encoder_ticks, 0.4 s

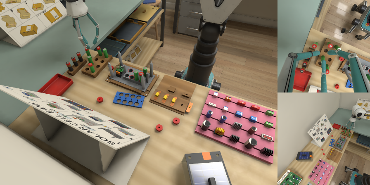R joints 95 86 -77 117 96 -101 -51, 463 -490 931, 0 1 -100, 14 99 1, 29, tips 0 -21 200, 18 10 200, -18 10 200. Torso joints 262. Base. Camera 939 54 1409, -52 -32 -79, -45 89 -7
3133,3028,1177,3379,3136,903,1472,29,0,-21,200,18,10,200,-18,10,200,262,0,0,2048

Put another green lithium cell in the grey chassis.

3104,3058,1169,3346,3109,927,1429,28,0,-20,199,18,10,199,-18,10,200,262,0,0,2048
